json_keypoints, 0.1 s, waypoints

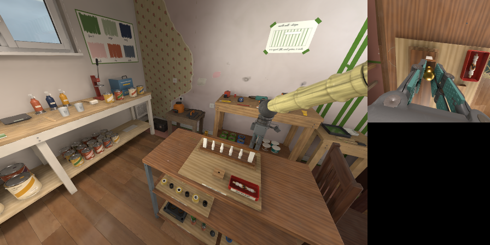R 813 -186 951, 0 1 -100, -94 35 0, 23. Camera 136 29 1408, 83 28 -47, 32 -95 0
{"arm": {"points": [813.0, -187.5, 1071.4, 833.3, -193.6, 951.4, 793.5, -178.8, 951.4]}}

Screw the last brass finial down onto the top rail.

{"arm": {"points": [813.1, -187.0, 1070.1, 839.6, -191.9, 950.1, 787.0, -179.5, 950.1]}}
